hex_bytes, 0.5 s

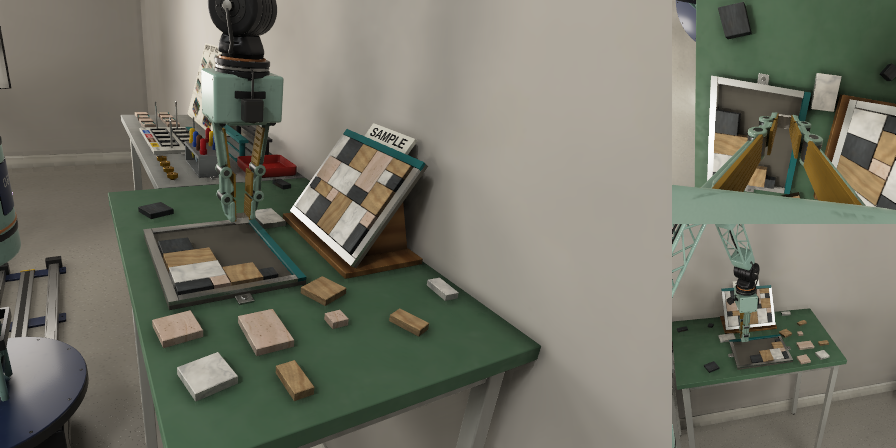R -153 316 811, -1 100 1, 87 1 49, 24. Base. Camera 384, 3 38 92, 100 -8 0

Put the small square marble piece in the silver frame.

33B7BB83F7F780A839E3B800800800
